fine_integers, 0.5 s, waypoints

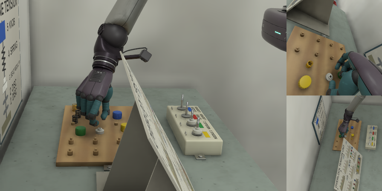R 571 66 25, 0 0 -100, 34 94 0, 18, tips 17 24 107, 17 70 108, 7 43 74, -10 40 66, -22 39 59. Base. Camera 511 1062 423, -4 -95 -30, -100 3 5
57110,6635,2464,-5354,-30940,43,1790,1703,2387,10664,1713,7044,10786,665,4309,7381,-975,4020,6582,-2151,3897,5918,0,0,0

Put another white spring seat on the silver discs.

57242,6750,-591,-5359,-30952,40,1791,1711,2378,10684,1742,7102,10787,666,4310,7391,-976,4022,6584,-2141,3899,5897,1,-7,0
